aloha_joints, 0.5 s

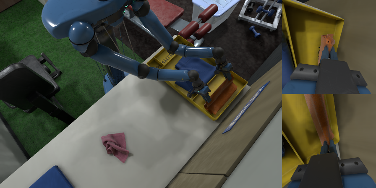R joints -35 53 47 -23 -60 -51, 757 166 94, 72 8 -69, 70 -4 72, 8. L joints 18 38 78 8 -74 72, 758 404 94, 67 7 -74, 74 -4 67, 9. Torso joints 549. Base. Camera 783 -437 1206, -31 26 -91, 70 71 -4
[0.316, 0.669, 1.358, 0.148, -1.297, 1.261, 0.09, -0.611, 0.931, 0.827, -0.406, -1.054, -0.884, 0.09, 0.549, 0.000, 0.000, 0.000]

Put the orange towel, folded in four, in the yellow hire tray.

[0.320, 0.621, 1.403, 0.125, -1.353, 1.261, 0.05, -0.621, 0.889, 0.880, -0.355, -1.136, -0.901, 0.05, 0.549, 0.000, 0.000, 0.000]
